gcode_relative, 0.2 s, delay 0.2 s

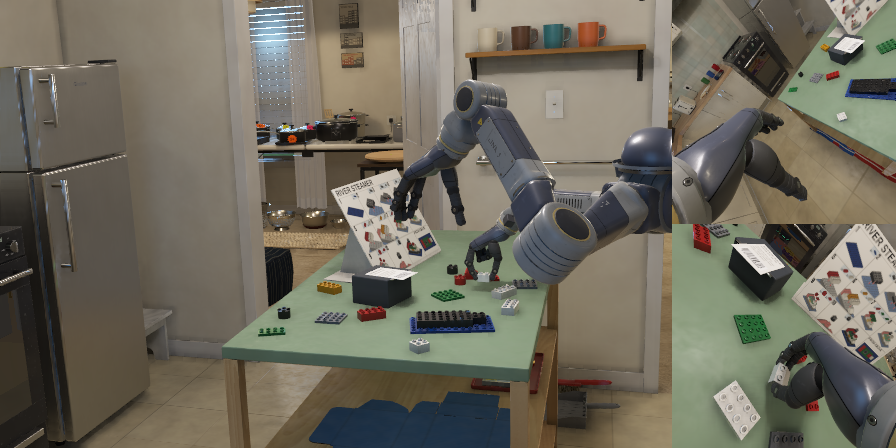R 694 -215 844, 1 0 -100, 95 32 1, 26, tips 15 26 124, 24 66 126, 6 67 125, -9 40 58, -21 40 53. L 413 377 1136, 0 0 -100, -100 0 0, 96, tips 15 12 123, 21 -106 124, 4 -106 125, -13 -107 122, -28 -104 102. Base. Camera -447 1527 1426, 68 -71 -20, -73 -69 -5

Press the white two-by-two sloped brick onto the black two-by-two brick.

T1 G91 G1 X-21.3 Y38.0 Z2.9 A-0.2 B-0.3 C-10.5 S11.0
